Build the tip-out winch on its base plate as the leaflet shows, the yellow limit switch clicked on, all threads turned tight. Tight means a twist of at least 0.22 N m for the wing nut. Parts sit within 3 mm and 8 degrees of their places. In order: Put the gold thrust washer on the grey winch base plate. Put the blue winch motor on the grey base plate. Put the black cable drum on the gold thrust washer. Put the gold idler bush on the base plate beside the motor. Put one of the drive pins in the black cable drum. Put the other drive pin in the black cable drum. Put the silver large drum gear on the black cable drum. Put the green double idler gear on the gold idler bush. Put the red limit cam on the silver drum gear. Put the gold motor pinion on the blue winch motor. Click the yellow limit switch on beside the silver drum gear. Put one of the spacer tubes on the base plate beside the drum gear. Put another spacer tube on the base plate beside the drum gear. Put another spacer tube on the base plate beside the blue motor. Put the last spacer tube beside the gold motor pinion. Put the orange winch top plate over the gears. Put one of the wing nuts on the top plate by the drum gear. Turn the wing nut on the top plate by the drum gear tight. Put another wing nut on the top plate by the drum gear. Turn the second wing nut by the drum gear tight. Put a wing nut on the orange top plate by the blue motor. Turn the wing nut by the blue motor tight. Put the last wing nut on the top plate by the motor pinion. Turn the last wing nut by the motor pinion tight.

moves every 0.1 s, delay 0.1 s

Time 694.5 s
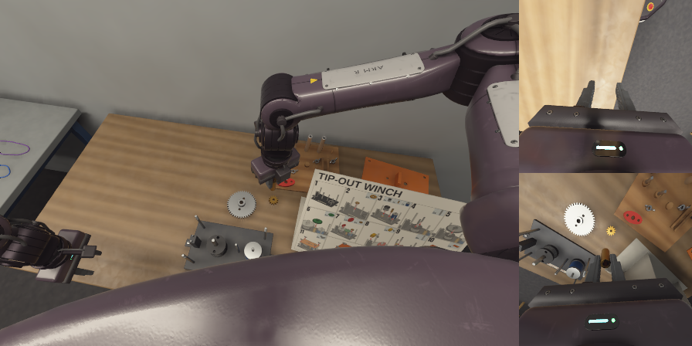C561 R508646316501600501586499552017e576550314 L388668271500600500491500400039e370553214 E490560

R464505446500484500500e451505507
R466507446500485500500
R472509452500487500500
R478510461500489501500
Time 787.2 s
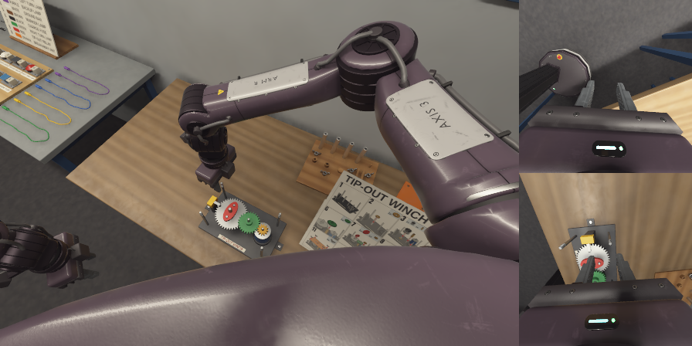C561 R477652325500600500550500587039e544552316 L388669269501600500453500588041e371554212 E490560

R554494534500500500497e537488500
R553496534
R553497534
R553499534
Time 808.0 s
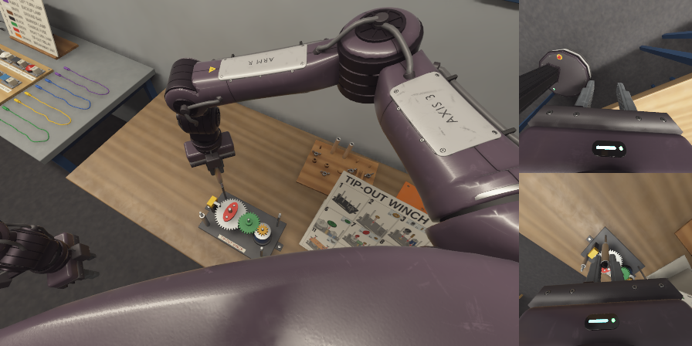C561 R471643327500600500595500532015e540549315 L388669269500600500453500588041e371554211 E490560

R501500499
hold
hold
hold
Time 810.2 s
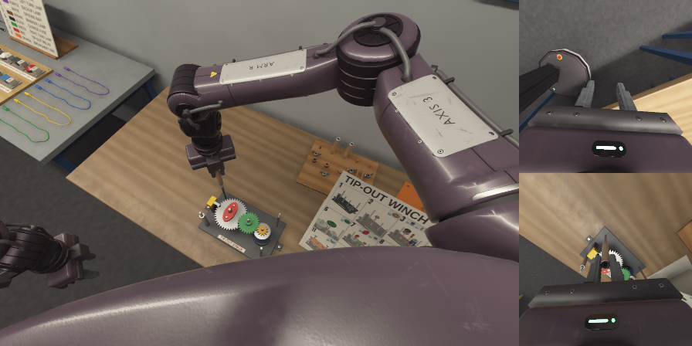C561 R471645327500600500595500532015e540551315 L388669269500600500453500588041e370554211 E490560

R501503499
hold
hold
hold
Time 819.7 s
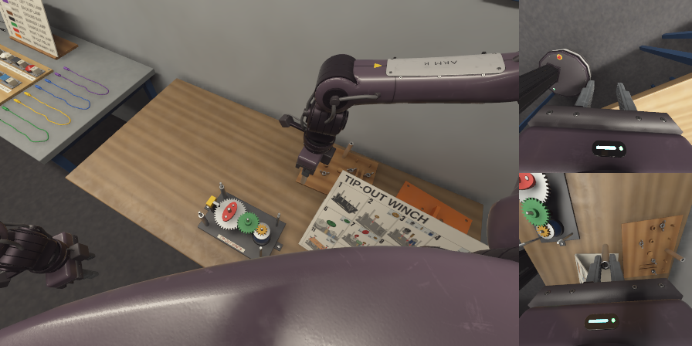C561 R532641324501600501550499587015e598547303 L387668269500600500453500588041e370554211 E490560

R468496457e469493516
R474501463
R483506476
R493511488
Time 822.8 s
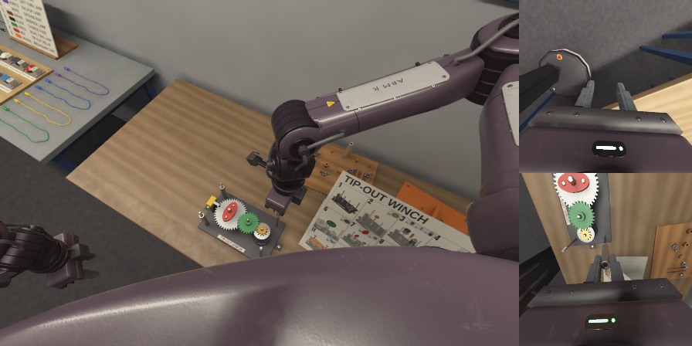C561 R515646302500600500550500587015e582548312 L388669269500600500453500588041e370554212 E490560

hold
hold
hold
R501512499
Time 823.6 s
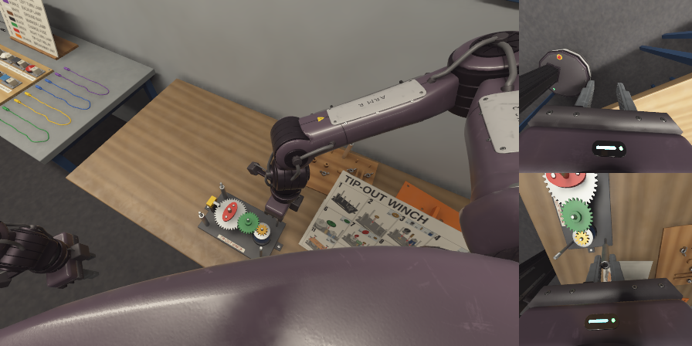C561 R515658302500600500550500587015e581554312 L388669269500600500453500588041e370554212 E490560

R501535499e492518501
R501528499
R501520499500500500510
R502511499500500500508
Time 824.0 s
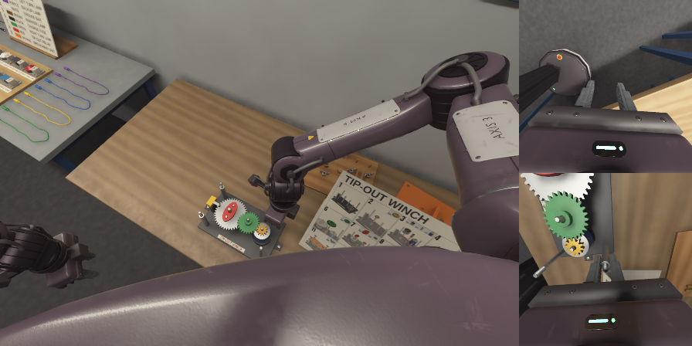C561 R515672302500600500550500587015e577562313 L388669269500600500453500588041e370554211 E490560

hold
hold
hold
hold
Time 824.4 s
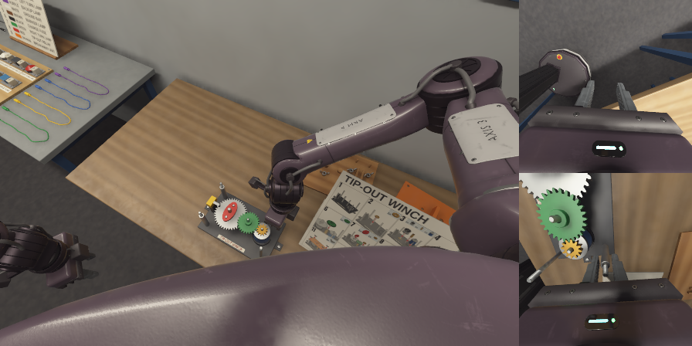C561 R515674302500600500550500587023e577563313 L388669269500600500453500588041e370554211 E490560

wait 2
R501487499
R501473499
R501464500
R503462501500501500500
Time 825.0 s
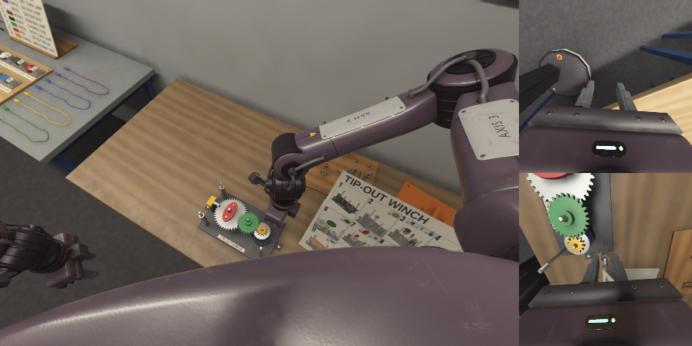C561 R515668302500600500550500587023e578560312 L388669269500600500453500588041e370554211 E490560

R508468511500506500500e512480497
R515476524500512500500e519483494
R524482537500520500500e525487491
R531487547500525500504e525490488
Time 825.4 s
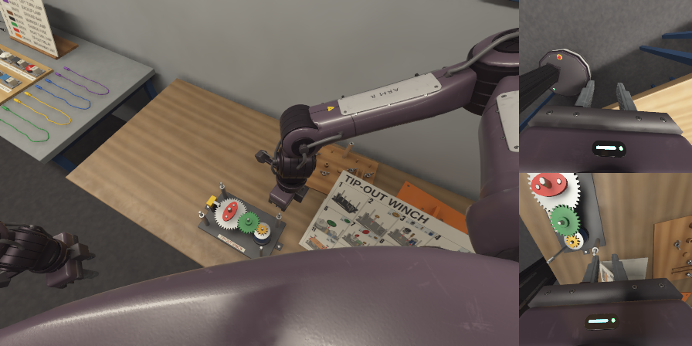C561 R520653310500600500561500579023e585552311 L388669269500600500453500588041e370554212 E490560

R537491551499528500500e525493487
R539493550500529500506e521496488
R541496548500529500500e516499490
R542498546500529500500e513500492
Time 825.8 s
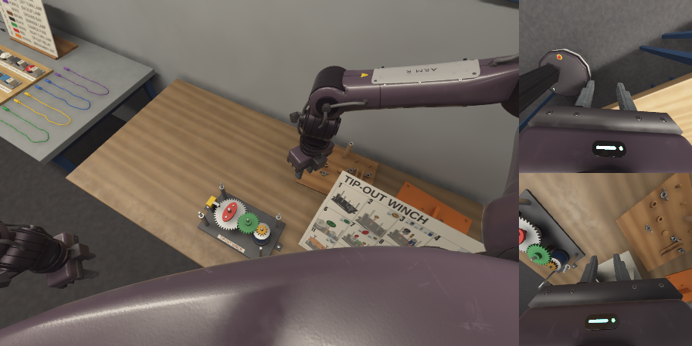C561 R535649332500600500588500547029e596549305 L387669269500600500453500588041e370554211 E490560

R545499545501529500500
R547500543501529500500
R549502540500529500500
R550504538500529500500
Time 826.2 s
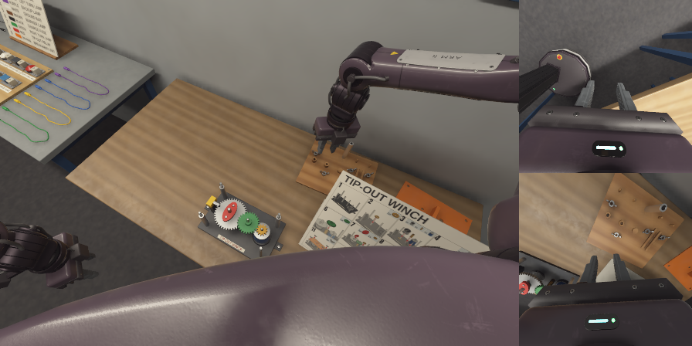C561 R555649351499600500600501503029e601550301 L387669269500600500453500588041e370554211 E490560

R550505535501528500500e496503504
R548507531501526499500e491505506 Le499500503
R541508525501522499500
R533511518500517500500
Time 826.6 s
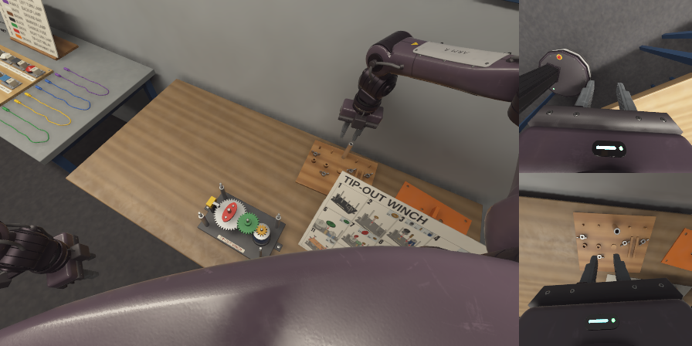C561 R574652365499600500594501467029e599552302 L387669269500600500453500588041e369554211 E490560

R521511511500510500500
R510512504500504499500
R503509500
R501505499501501500500
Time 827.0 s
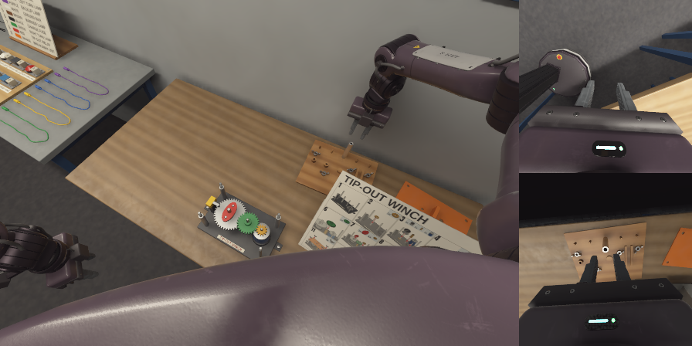C561 R584658371500600499587500451029e596556304 L387668268500600500453500588041e370554211 E490560

R501502499
hold
hold
hold
hold
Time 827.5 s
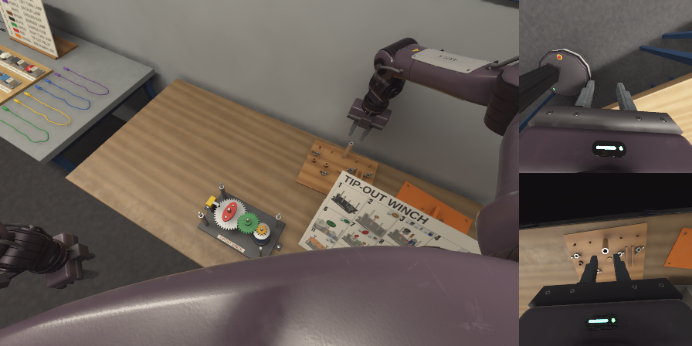C561 R585659371500600500587500450029e596557304 L387668268500600500453500588041e370554211 E490560

R499499498
hold
R499499498
hold
hold
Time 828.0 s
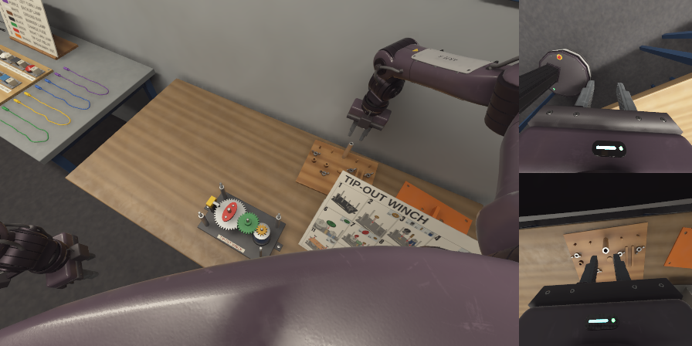C561 R584659371500600500587500450029e596557304 L387668268500600500453500588041e370554211 E490560

hold
R501510498
R501521498
R500528498
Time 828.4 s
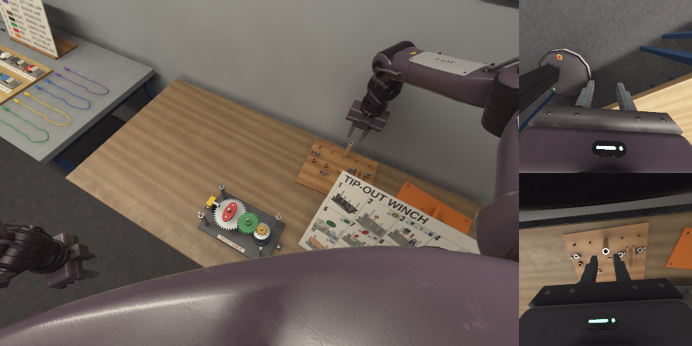C561 R584662371500600500587500450029e595558304 L387668268500600500453500588041e370554211 E490560

R500529499
R500524499
R500517499
hold
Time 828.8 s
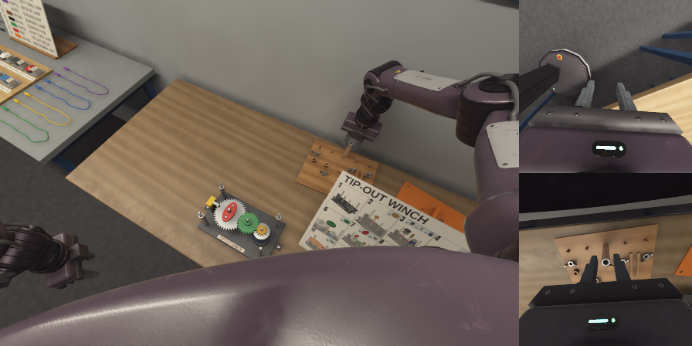C561 R584673371500600500587500450029e591565306 L387668268500600500453500588041e370554211 E490560

R501501498
hold
R501500499500500499471
R500499499
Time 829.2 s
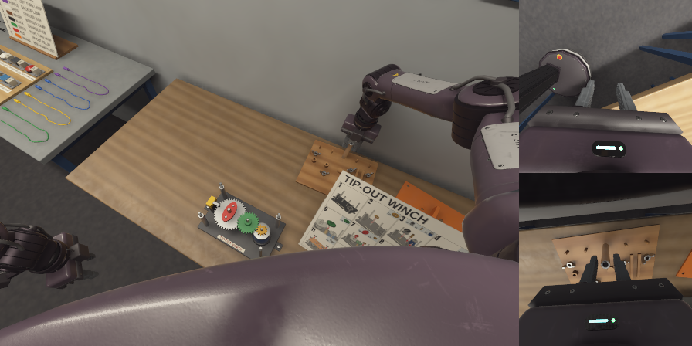C561 R584675371500600500587500450029e590567306 L387668268500600500453500588041e370554211 E490560

hold
hold
hold
hold
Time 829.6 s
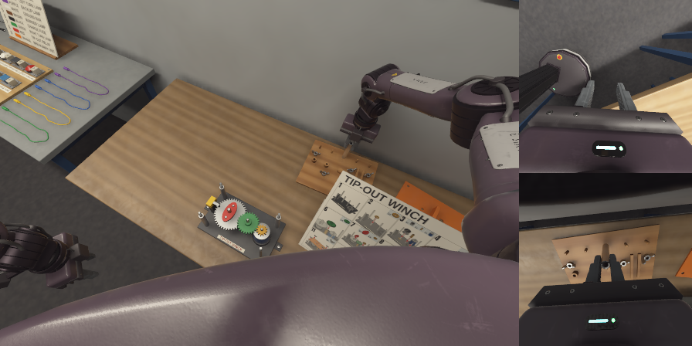C561 R584675371501600500587499450015e589567306 L387668268500600500453500588041e370554211 E490560

hold
hold
R501486499
R499472498500499500500e508481500
R493461493500497501500
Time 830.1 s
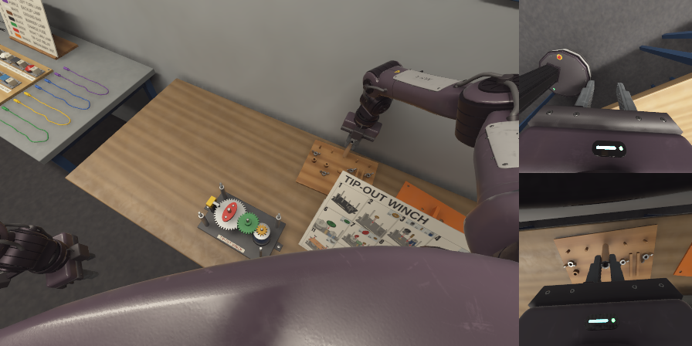C561 R584673371501600500587499450015e591565306 L387668268500600500453500588041e370554211 E490560

R485458486500494500500
R473460476500490500500
R461466468499486500500
R455472463499483500500e509484494
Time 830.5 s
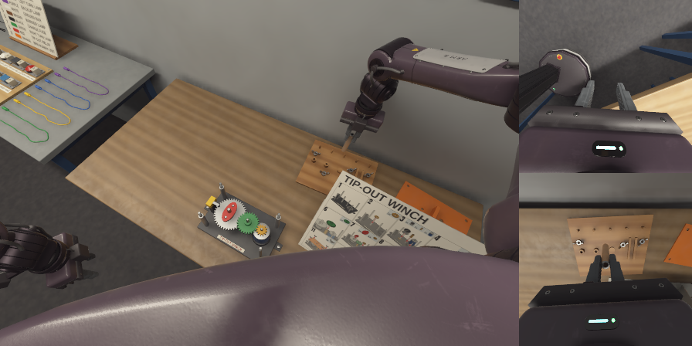C561 R575654363500600501592500461015e600554301 L387668268500600500453500588041e370554211 E490560

R453477460499482500500
R453481458499481500500
R454484457499481501500
R455486454499481501500
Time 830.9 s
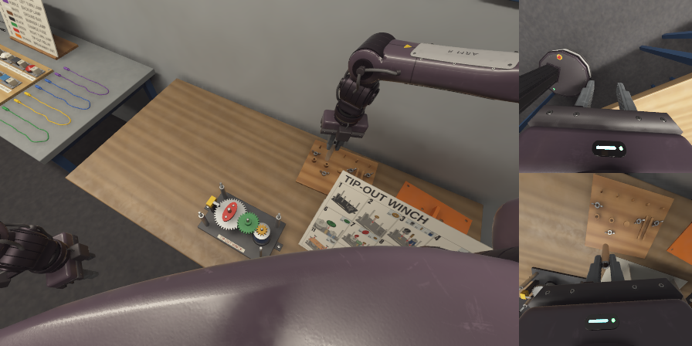C561 R554644347501600500599499488015e604549299 L387669269500600500453500588041e370554211 E490560

R457487453500481500500e489493508
R458489452500480500500
R458491450499480500500e481490514
R459493449499481500500e473487517
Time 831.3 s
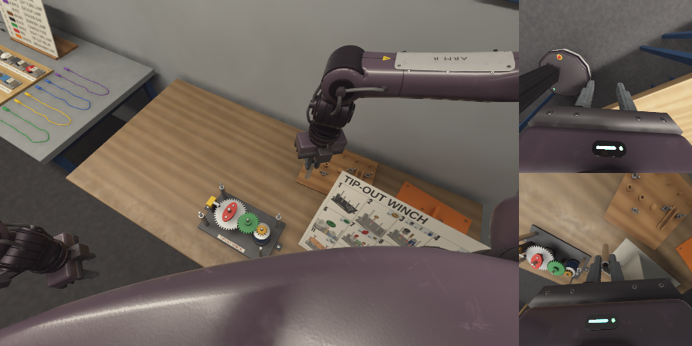C561 R535639326501600501598499518015e601547301 L387669269500600500453500588041e370554212 E490560

R461493449499481500500e469490518
R463495447499481501500e466492517
R464497445500481501500e457488518
R467499445500481500500e450491518
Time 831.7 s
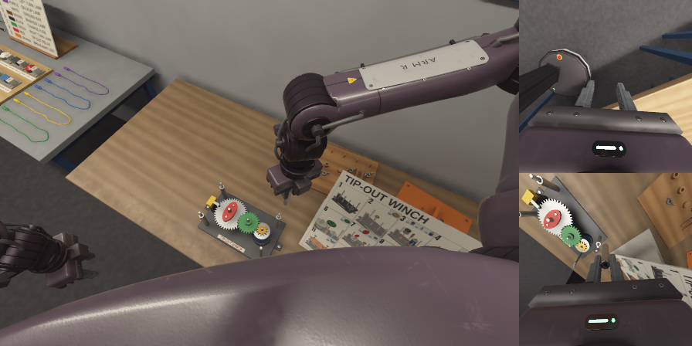C561 R519636307501600500591499542015e588541309 L388668269500600500453500588041e370554211 E490560

R470502447499481500500e448500515
R474506453499484501500e451507510
R480509462500488501500
R489512477500492501500
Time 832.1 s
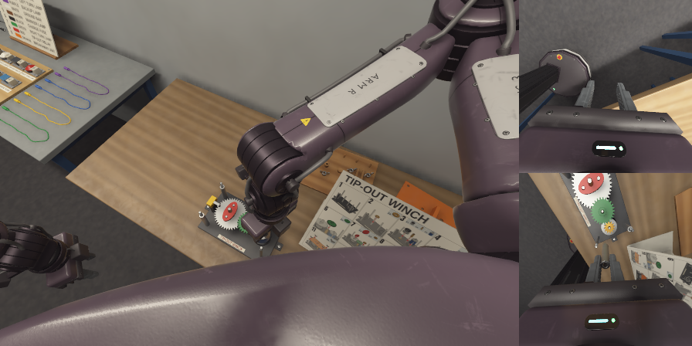C561 R505638283500600500574500567015e565540316 L388668269500600500453500588041e370554212 E490560

R496513489
R500510496500499500500
R502505499
R501502499
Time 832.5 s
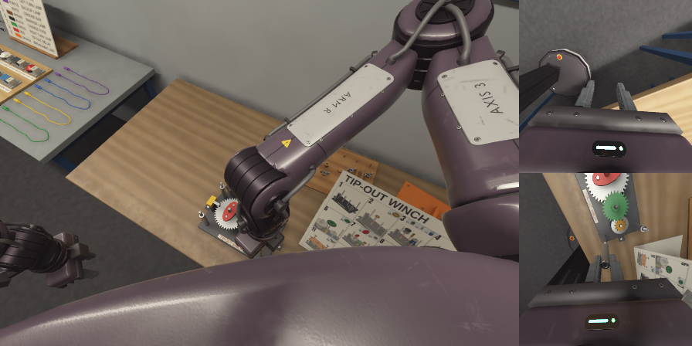C561 R502643278500600500570500571015e557545317 L388668269500600500453500588041e370554211 E490560

hold
hold
hold
hold
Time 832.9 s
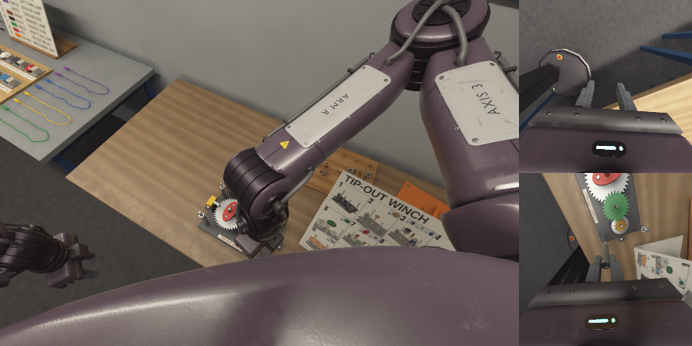C561 R502643278500600500570499571015e556545317 L388668269500600500453500588041e370554211 E490560

hold
hold
R502500499
R503500500
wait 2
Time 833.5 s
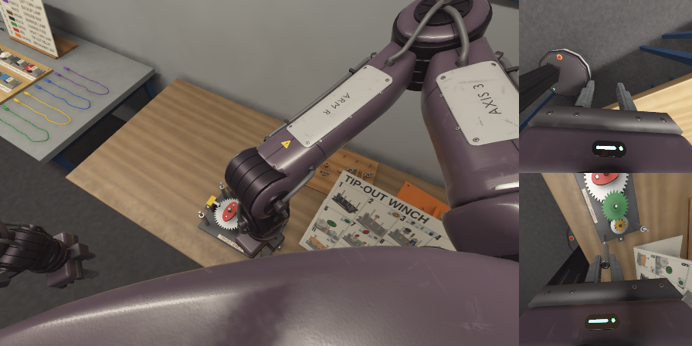C561 R502643278500600500570500571015e557545317 L388668269500600500453500588041e370554211 E490560

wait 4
R501500499
R500501498
R499501498499500501500
R500501499
R501502499500500500500
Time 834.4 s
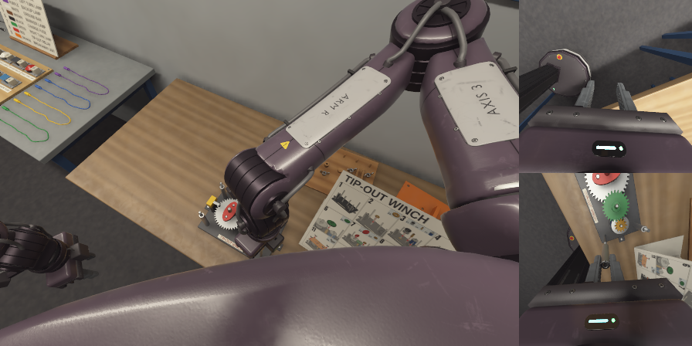C561 R502644278500600500570500571015e557546317 L388668269500600500453500588041e370554211 E490560

R501503499
R501504499
R501504499
R501503499
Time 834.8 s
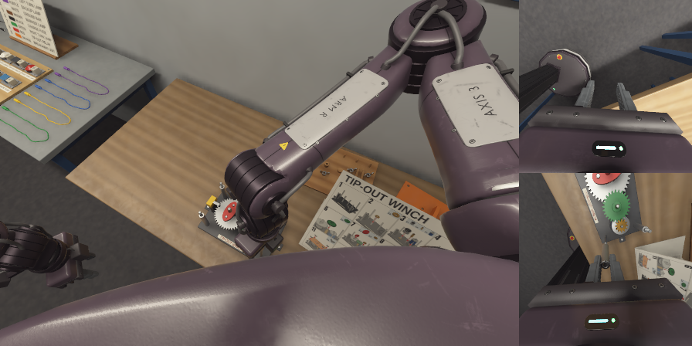C561 R502645278500600500570500571015e557547317 L388668269500600500453500588041e370554211 E490560

hold
R502500499
hold
hold
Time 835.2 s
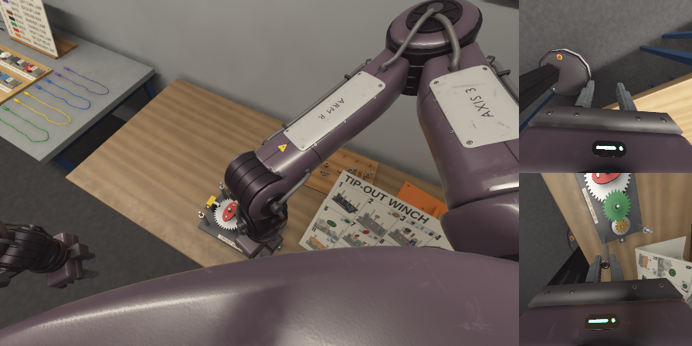C561 R502646278500600500570500571015e556547317 L388668269500600500453500588041e370554211 E490560

R501512499
R501525499
R501533499e493518500
R501535499e493519499
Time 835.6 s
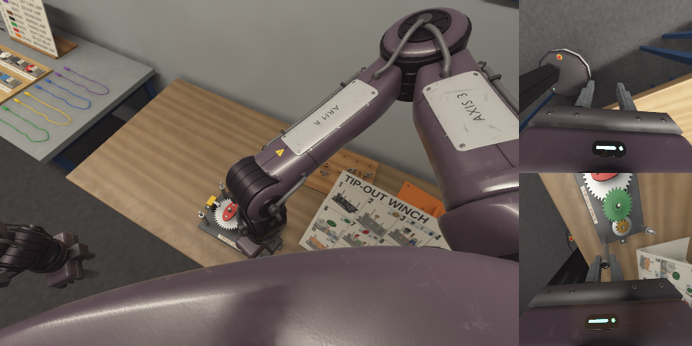C561 R502652278500600500570500571015e556551317 L388668269500600500453500588041e370554212 E490560

R501536499e499527498
R501534499e506535496
R501528499e506530495
R501520499500500501510e506522495
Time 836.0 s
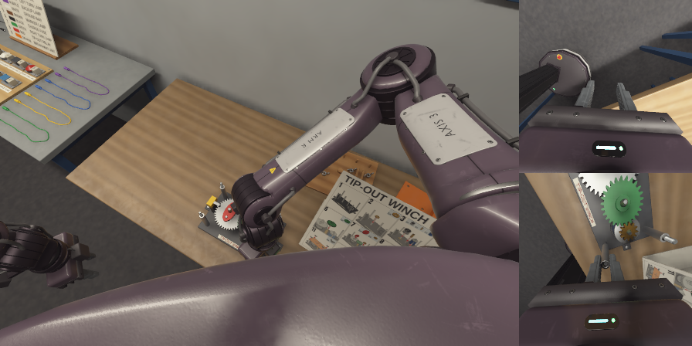C561 R502668278500600500570500571015e555563316 L388669269500600500453500588041e370554212 E490560

R501511499500500500508e505512498
hold
hold
hold
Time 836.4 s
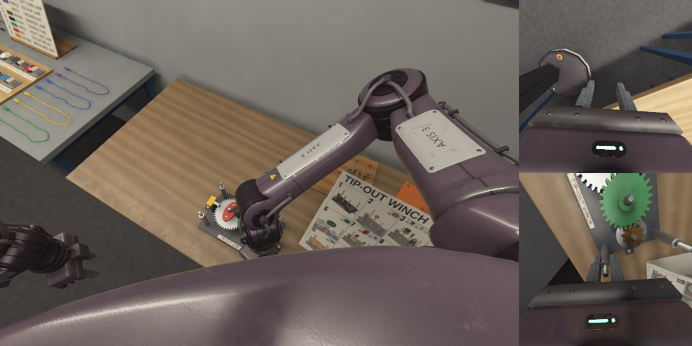C561 R502674278500600499570500571015e556569315 L388669269500600500453500588041e370554212 E490560

hold
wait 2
R501486499
R501472499
R501463500
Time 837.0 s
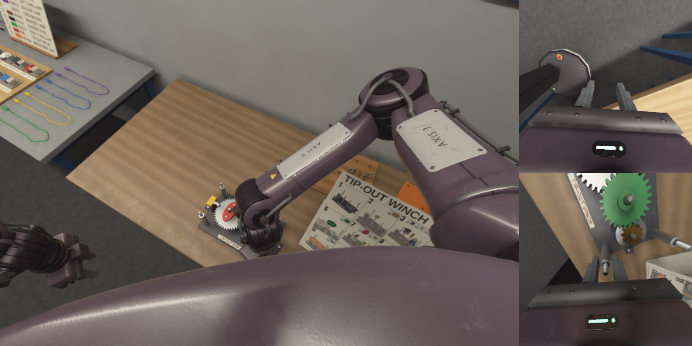C561 R502671278500600499570500571023e557568315 L388669269500600500453500588041e370554212 E490560

R503461503500501500500e505474504
R509467517500503500500
R516475533500506500500
R524482546500509500500
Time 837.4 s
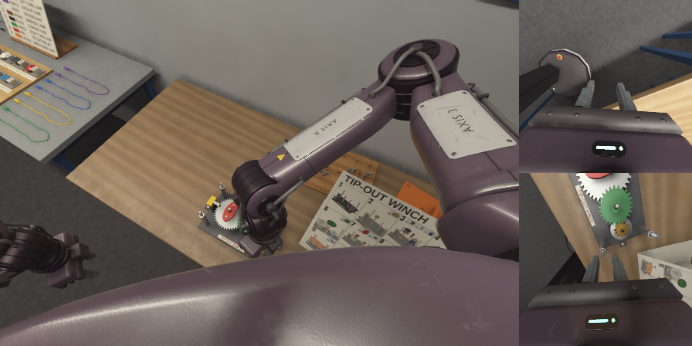C561 R503657280500600500571500570023e562558317 L388669269500600500453500588041e370554212 E490560

R529487553500511500500
R533492555500513500500
R535495554500513500500e538488486
R537496553500513500500
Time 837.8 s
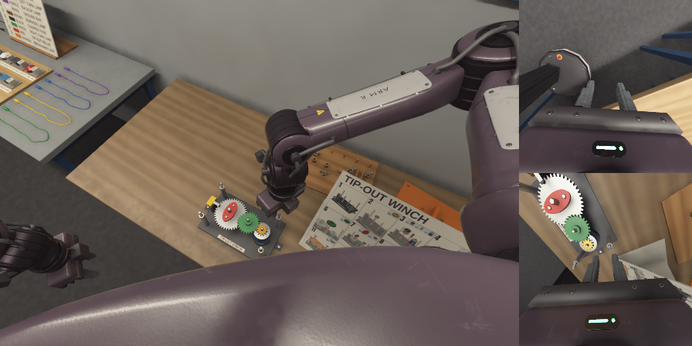C561 R515650303500600499582501557023e582551312 L388668269500600500453500588041e370554211 E490560

R539497551501514500500
R543499548501515500500
R548501545500516500503
R552502541500517500500e520497486
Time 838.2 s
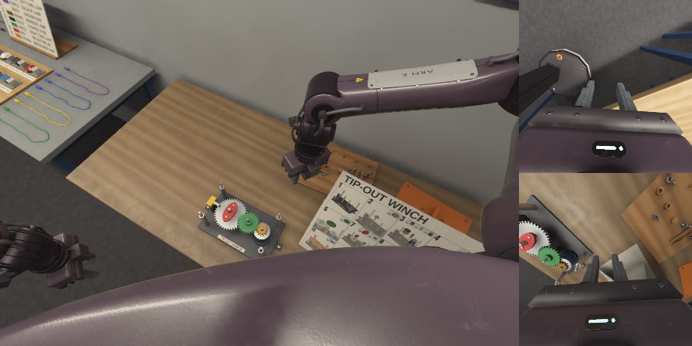C561 R532649326499600500592501538023e596548305 L388669269500600500453500588041e370554212 E490560

R554503536501517499500
R557504529501517499500
R561506521500518500500
R563506514500518500500
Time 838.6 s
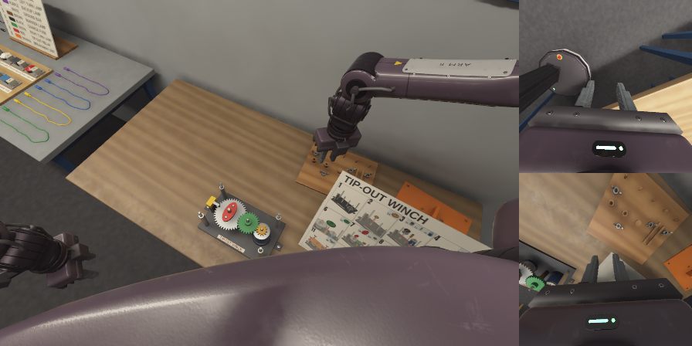C561 R555650342500600500599500513026e605548298 L387669268500600500453500588041e370554211 E490560

R564507507501518500500e519502479
R565508499501518500500e519502477
R565508492500517499500e519504477
R563510485500516499500e518504475
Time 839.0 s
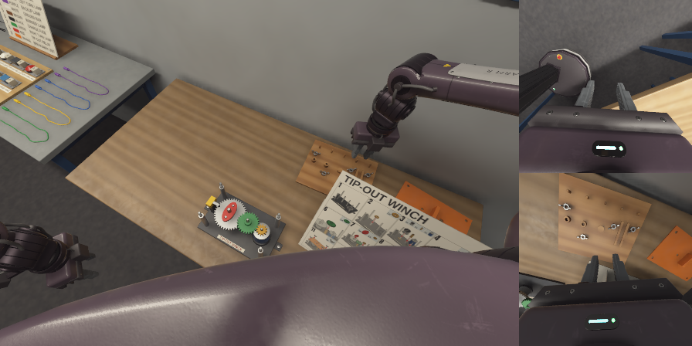C561 R580653346499600500599501489026e614550287 L387668268500600500453500588041e370554211 E490560

R560510480500516500500
R559510475500515500500
R558511472500514500500
R556512468500513499500
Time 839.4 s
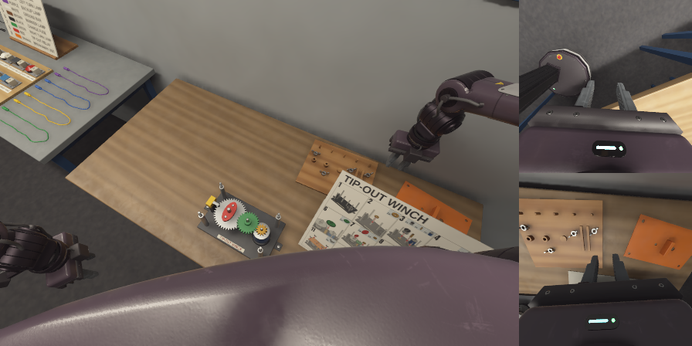C561 R607657340499600500593500464026e622552275 L387668269500600500453500588041e369554211 E490560

R554512465500513499500
R551513464501512500500
R548515463501511500500
R542516466500510499500
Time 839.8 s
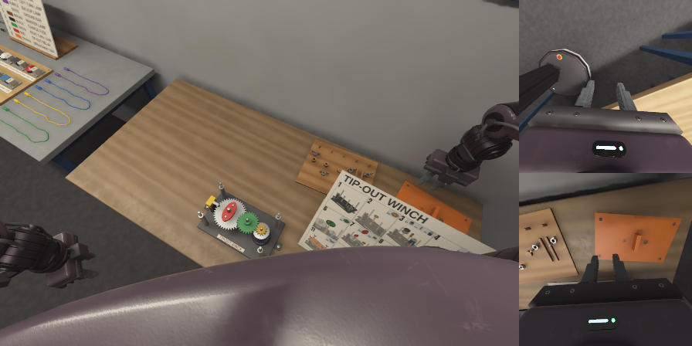C561 R634664324499600500583501444026e627553262 L387668269500600500453500588041e369554212 E490560

R533516473500508500500
R520516482500505500500
R508515491
R502510497
